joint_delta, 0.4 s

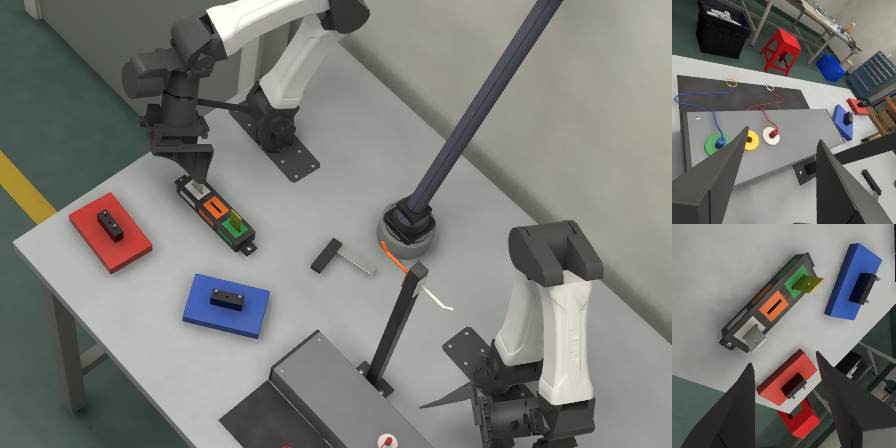R joints -14 -23 128 59 67 14, 263 -272 114, 34 31 -89, 34 84 42, 68. L joints -63 -18 152 69 26 89, 265 322 128, 72 -56 -40, -43 -82 39, 75. Camera 926 544 1709, -42 -32 -85, -76 64 14

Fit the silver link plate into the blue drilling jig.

R607497493498608459487
